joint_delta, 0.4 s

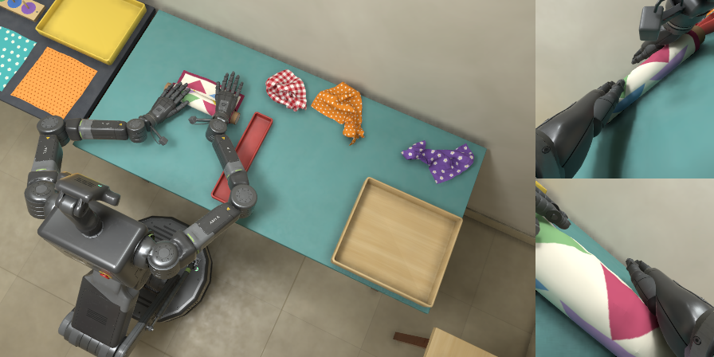R joints 80 25 -85 74 10 -38 74, 739 -72 -2, 50 11 -86, 84 19 52, 28, tips 52 105 74, 27 143 97, 4 154 102, -17 145 98, -40 123 85. L joints 68 38 -78 106 0 -57 76, 616 90 -9, 51 -10 -86, -84 17 -52, 29, tips 55 -104 74, 27 -143 96, 4 -153 102, -18 -145 98, -40 -123 85. Torso joints 184. Base. Camera 71 -559 1626, 25 11 -96, 43 -90 1

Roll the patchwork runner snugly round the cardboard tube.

R499500501500497500501499t499500500i500500500m500499500r499500500l500500500 L496498500496495502502501t501500500i500500500m500500500r500501500 B500500500
